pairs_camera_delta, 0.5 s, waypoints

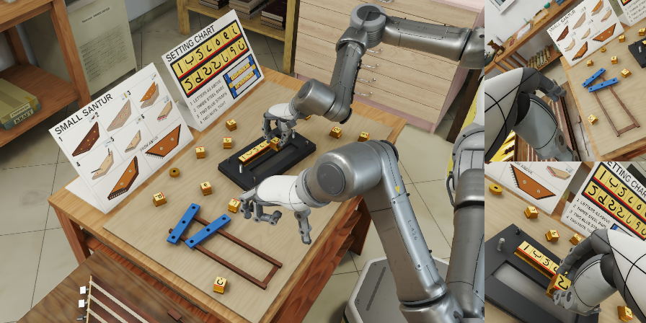R 101 -65 1382, 1 72 70, -72 -48 51, 20, tips 15 32 134, 26 68 135, 7 68 135, -11 47 60. L 69 115 872, 1 72 70, 86 35 -36, 104, tips 9 10 133, 26 -112 135, 6 -113 135, -11 -43 72. Base. Camera 1843, 0 -72 -70

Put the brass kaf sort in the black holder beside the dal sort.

R: position x=-1 y=+21 z=+7 rotation rx=+0.0 ry=+1.9 rz=+2.0 grip=-15 thumb thumb_x=+1 thumb_y=+22 thumb_z=-7 index index_x=-2 index_y=-11 index_z=-3 middle middle_x=-1 middle_y=-10 middle_z=-5 ring ring_x=+0 ring_y=+0 ring_z=+0 | L: position x=+1 y=-2 z=+0 rotation rx=+0.0 ry=+0.0 rz=+0.1 thumb thumb_x=+0 thumb_y=+0 thumb_z=+0 index index_x=+0 index_y=+0 index_z=+0 ring ring_x=+0 ring_y=+0 ring_z=+0 | base forward=+0 left=+0 turn_left=+0.0
